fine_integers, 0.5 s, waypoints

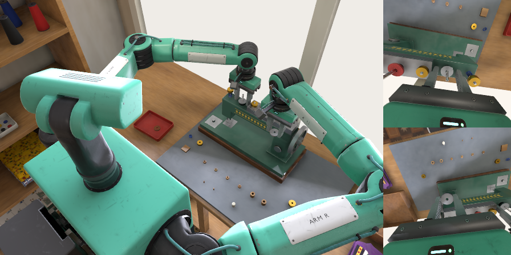R 579 -123 299, 0 0 -100, -1 100 0, 31. L 682 79 239, 0 1 -100, -1 100 1, 44. Base. Camera -33 -382 1068, 44 47 -76, 68 -73 -6
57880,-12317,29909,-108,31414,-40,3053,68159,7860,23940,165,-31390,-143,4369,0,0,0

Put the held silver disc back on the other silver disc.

57879,-12310,29916,-106,31413,-57,0,67873,8148,29046,169,-31391,-117,2970,-10,5,3
